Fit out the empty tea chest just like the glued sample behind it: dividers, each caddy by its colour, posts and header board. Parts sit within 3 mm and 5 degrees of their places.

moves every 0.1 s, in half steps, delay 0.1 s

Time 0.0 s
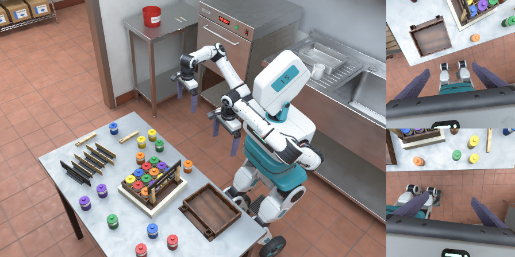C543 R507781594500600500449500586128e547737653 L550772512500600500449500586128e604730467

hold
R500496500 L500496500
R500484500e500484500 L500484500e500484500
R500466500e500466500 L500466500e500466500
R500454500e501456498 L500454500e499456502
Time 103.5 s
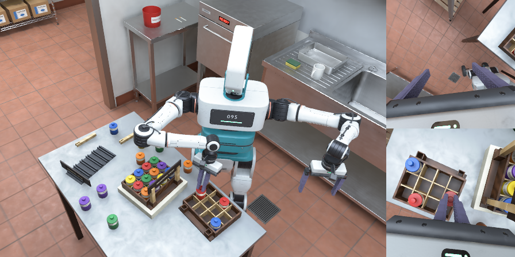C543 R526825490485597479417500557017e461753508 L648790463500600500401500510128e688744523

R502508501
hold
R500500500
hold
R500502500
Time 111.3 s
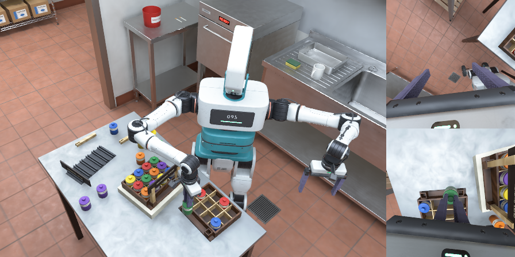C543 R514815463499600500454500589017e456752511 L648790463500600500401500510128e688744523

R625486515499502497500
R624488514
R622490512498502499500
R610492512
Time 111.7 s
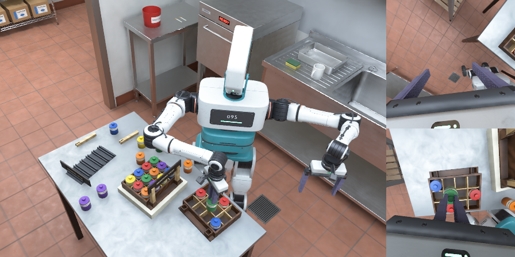C543 R541813466499600500456500590017e475749501 L648790463500600500401500510128e688744523

R593498509498502499500
R563520506
R537542503
R517544500501500498500
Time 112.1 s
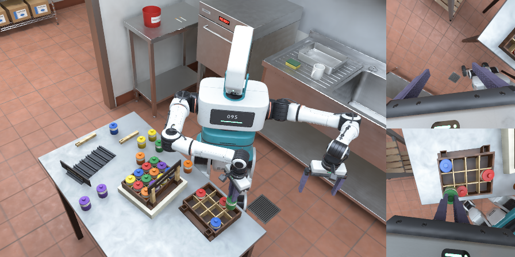C543 R561813468499600500457500590017e492749497 L648790463500600500401500510128e688744523

R506534499
R500520500
hold
hold
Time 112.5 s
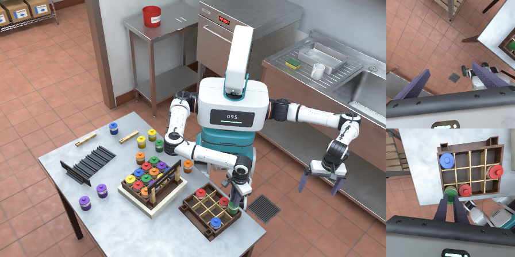C543 R563821468500600500457500590017e494753496 L648790463500600500401500510128e688744523

hold
R500504500
R499508502498500499500
R499512502
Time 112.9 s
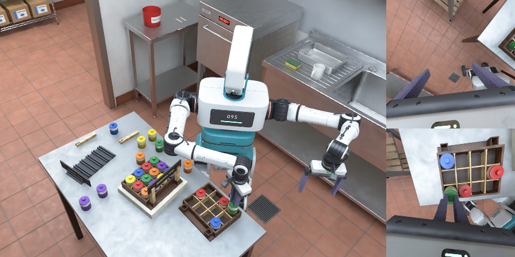C543 R563822468500600500457500590017e493753496 L648790463500600500401500510128e688744523

R500512500
R500516500
R500518500
R500516500
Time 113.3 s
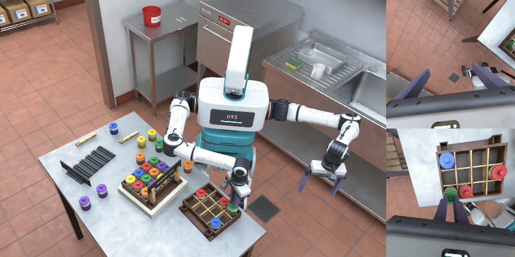C543 R563825469500600500457501590017e493755496 L648790463500600500401500510128e688744523

R500514500
hold
hold
hold
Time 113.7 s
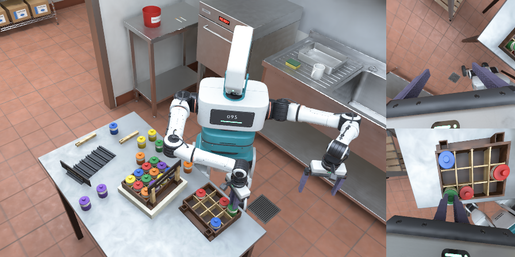C543 R563827469500600499457501590017e493757496 L648790463500600500401500510128e688744523

R500512500
R500524500
R500526500
R500520500500500500515
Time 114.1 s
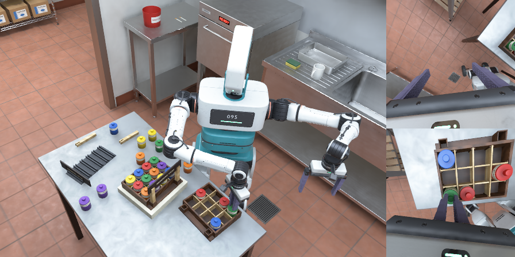C543 R563831469500600500457501590017e493758496 L648790463500600500401500510128e688744523

hold
hold
hold
hold
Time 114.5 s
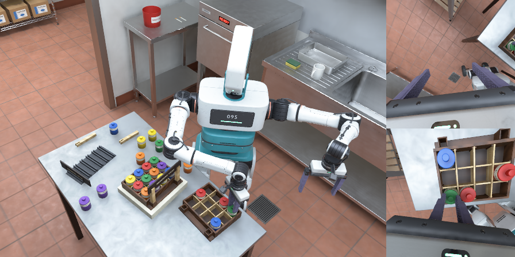C543 R563832469500600500457501590032e493759496 L648790463500600500401500510128e688744523

hold
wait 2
R500486500
R500468500500500500510
R498450499
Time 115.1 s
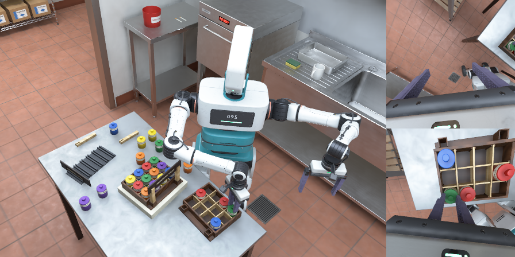C543 R563830469501600500457501590032e493759496 L648790463500600500401500510128e688744523

R494442498
R480456491
R459476482
R434490470
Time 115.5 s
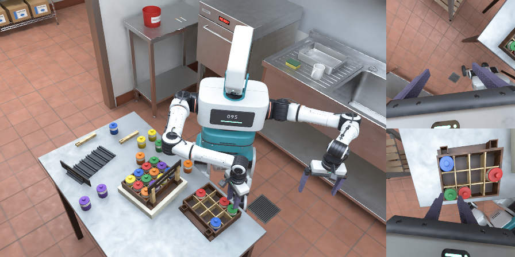C543 R560820467500600499457501590042e491753496 L648790463500600500401500510128e688744523

R413496461
R399500453499498502500
R391502451
R388502448502498501500
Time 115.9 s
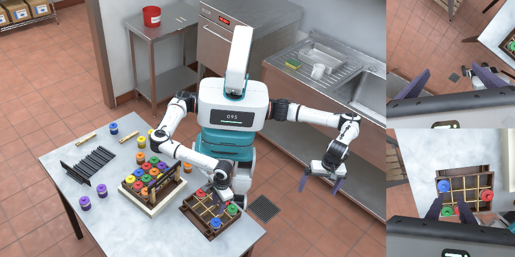C543 R541819458500600499456501590042e479753499 L648790463500600500401500510128e688744523

R387502450
R388502451500498500500
R386500454e461494519
R383500459499498502500
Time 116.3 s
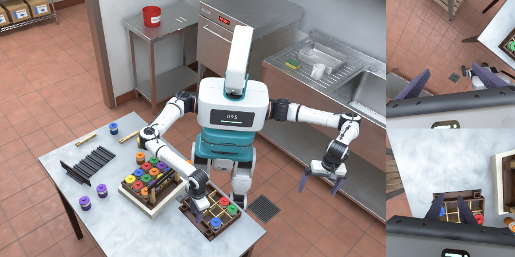C543 R516820448501600500455500589042e467754504 L648790463500600500401500510128e688744523

R381500468
R379502479499498502500
R377500489
R377500504500498500500
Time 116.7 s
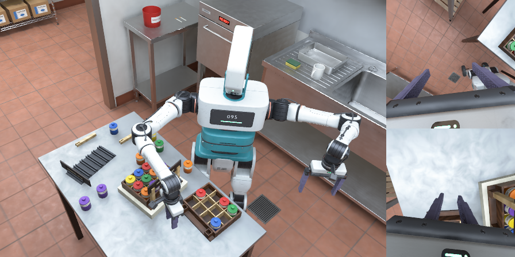C543 R490820442500600500453500589042e458754509 L648790463500600500401500510128e688744523

R380500518
R382502531499498502500
R386502544
R391502557502498501500
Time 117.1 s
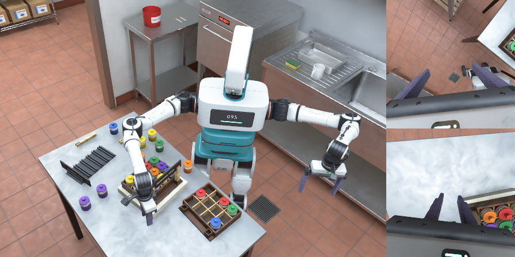C543 R463820447500600499452501588042e447755518 L648790463500600500401500510128e688744523

R398500566502498501500
R402500574
R406500582500498500500
R410502587
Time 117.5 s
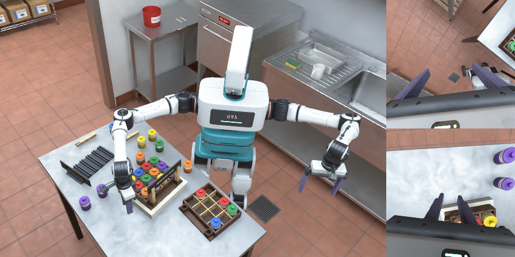C543 R441820461500600499451501587042e435756534 L648790463500600500401500510128e688744523

R413502586
R413500586502498501500
R413500586
R416502581
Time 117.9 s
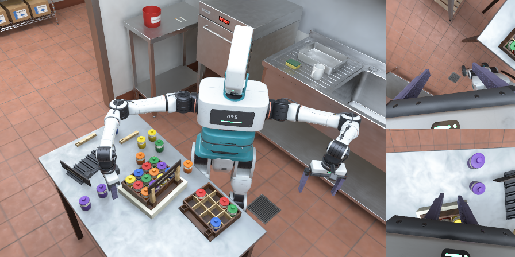C543 R422820480500600499450501586042e427757554 L648790463500600500401500510128e688744523

R424504574
R441516559503498499500
R458530541
R477534523
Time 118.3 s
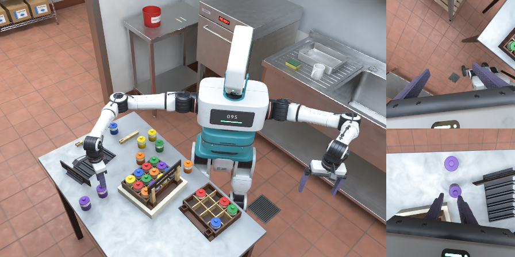C543 R407823495500600500449500586042e425759567 L648790463500600500401500510128e688744523

R492530509
R499518502
hold
hold
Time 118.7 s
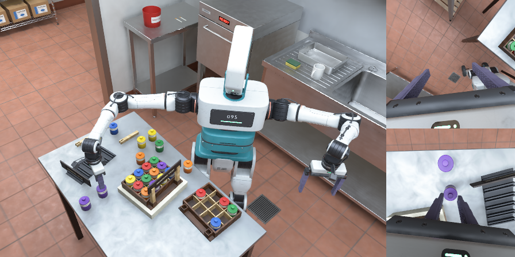C543 R405828497500600500449500586042e425759569 L648790463500600500401500510128e688744523

R500500500
R500502500
R498512499
R498524499499500502500
R501528498
R500526500500500500460
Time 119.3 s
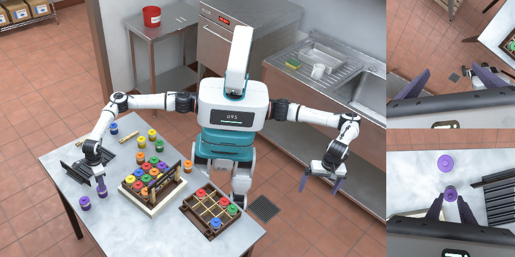C543 R405831497500600500449500586042e425760569 L648790463500600500401500510128e688744523

R500516500500500500460
R500504500500500500460
hold
R500500500
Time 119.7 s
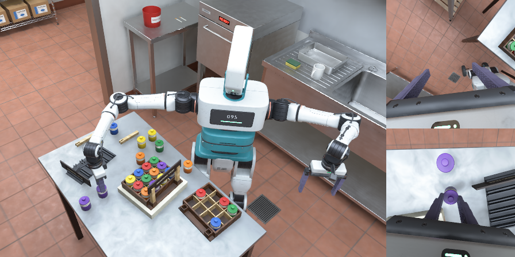C543 R405834497500600500449500586042e425760569 L648790463500600500401500510128e688744523

R500500500500500500475
hold
hold
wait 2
R500484500
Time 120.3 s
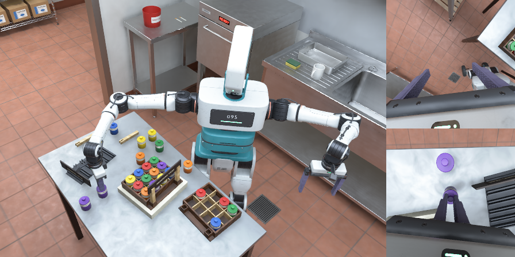C543 R405834497500600500449500586017e425760569 L648790463500600500401500510128e688744523

R501468498
R511454491
R526448479
R550460459500502500500
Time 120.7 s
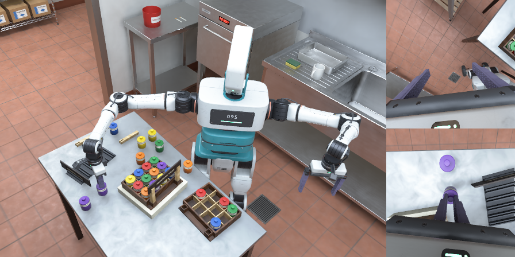C543 R407827496500600500449500586017e425759569 L648790463500600500401500510128e688744523

R571478442e504488455 Le500500500
R585488432
R594488426
R598492423498502499500
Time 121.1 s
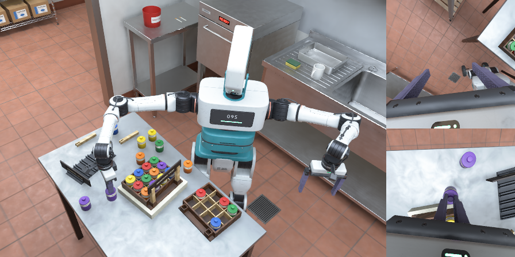C543 R422822483499600500450500586017e426757560 L648790463500600500401500510128e688744523

R599490422498504499500
R599490425
R601490428e536488418
R604488435498502499500e539488425
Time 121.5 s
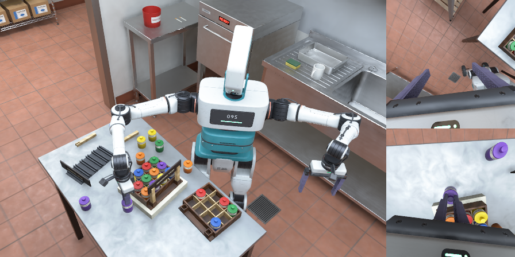C543 R444820466500600500451500587017e431756542 L648790463500600500401500510128e688744523

R609488443e543486430
R615490452500502500500e546490435
R616488460500502500500
R619488470
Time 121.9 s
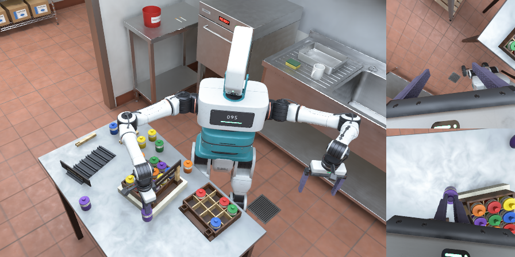C543 R468818454499600500453500588017e441754526 L648790463500600500401500510128e688745523

R620490480498502499500
R622488491
R624488499498502499500
R624488506
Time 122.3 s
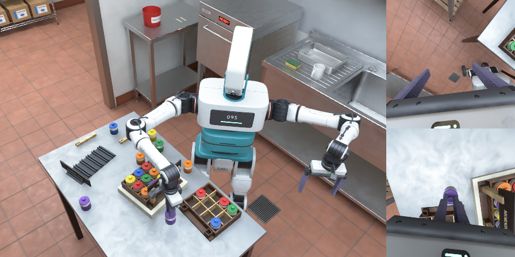C543 R495815451499600500454500589017e452752514 L648790463500600500401500510128e688745523

R622490515501502498500
R622490520501502498500
R622490522
R621490524500502500500e569484469
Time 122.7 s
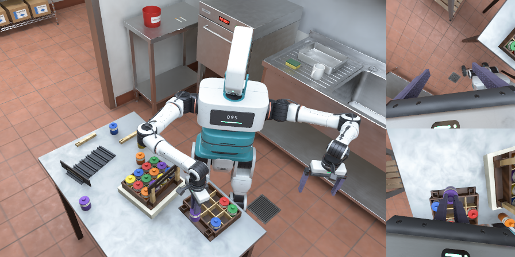C543 R522813454500600500455500590017e465751506 L648790463500600500401500510128e688745523

R617490523
R605494520498502499500
R588502516499502497500
R561522510
